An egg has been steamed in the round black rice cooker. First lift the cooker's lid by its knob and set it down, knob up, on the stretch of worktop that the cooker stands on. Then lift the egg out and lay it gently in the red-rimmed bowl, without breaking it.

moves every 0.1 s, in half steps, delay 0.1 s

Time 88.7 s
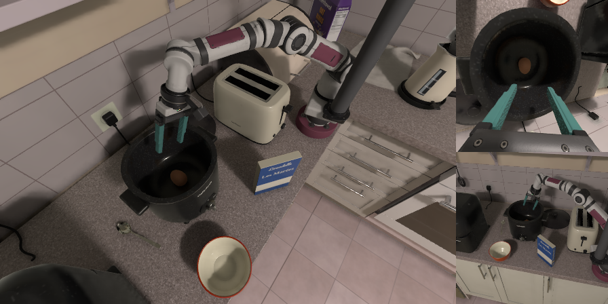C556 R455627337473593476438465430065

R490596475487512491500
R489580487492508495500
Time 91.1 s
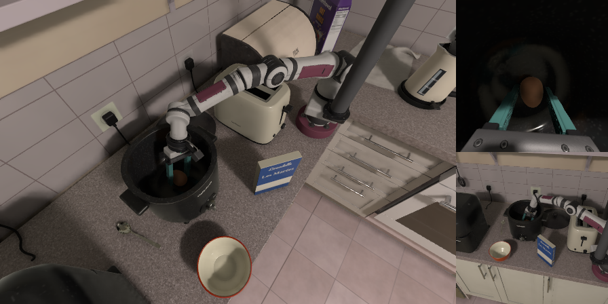C556 R455663331485595471430469435053

hold
R500500500500500500497
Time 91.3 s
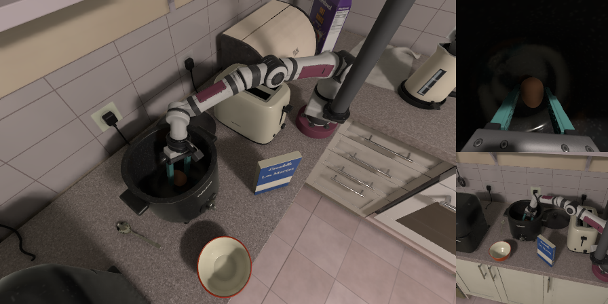C556 R455663331485595471430469435050

hold
R500500500500500500497
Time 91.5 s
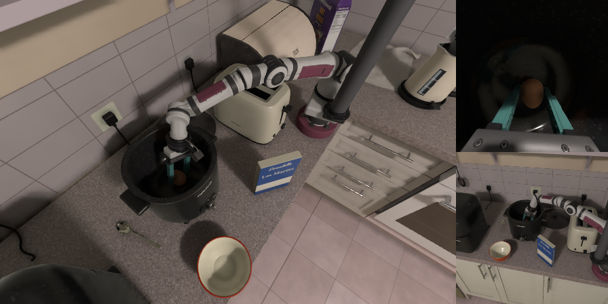C556 R455663331485595471430469435047

hold
hold
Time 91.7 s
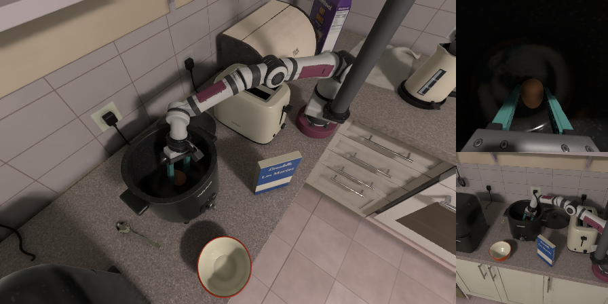C556 R455663331485595471430469435047

hold
hold
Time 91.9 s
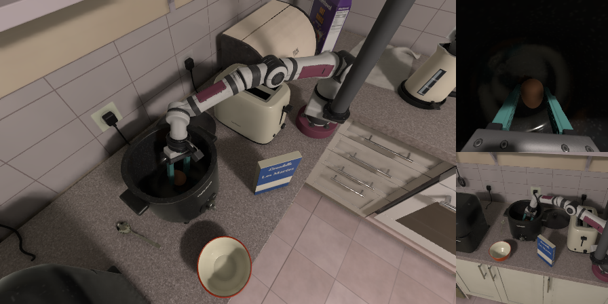C556 R455663331485595471430469435047

R500486502
R500468502498504500500
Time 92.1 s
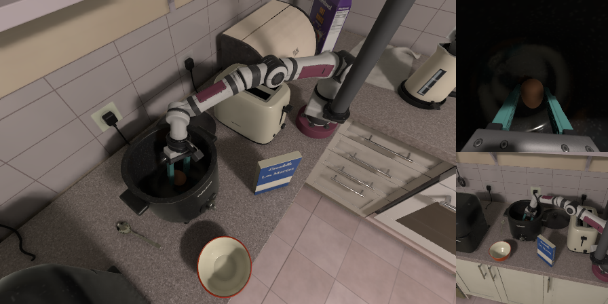C556 R455663331485595471430469435047

R500444504496510500500
R500424504494514501500
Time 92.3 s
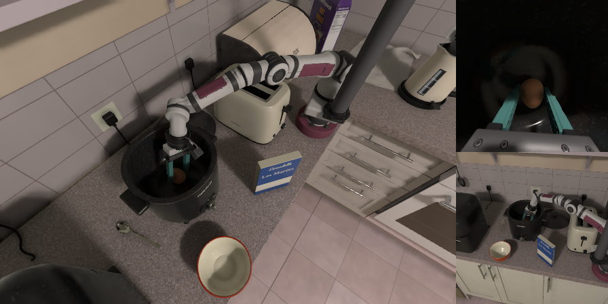C556 R455659331484594471429468437047

R501404506492516501500
R503392506492518501500
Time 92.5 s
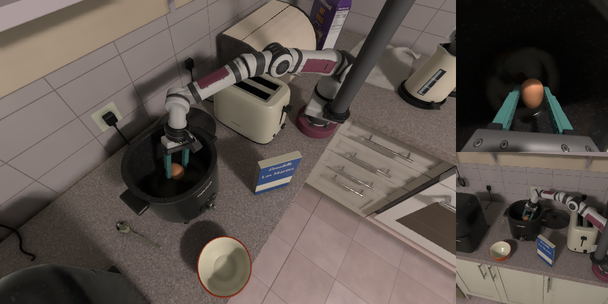C556 R455650332482593469426467442047

R508388501492522499500
R513394491492526499500
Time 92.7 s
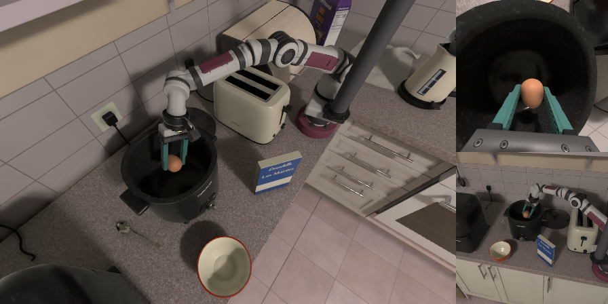C556 R455639332480592468422465448047

R523414470490528495500
R532438449487530489500
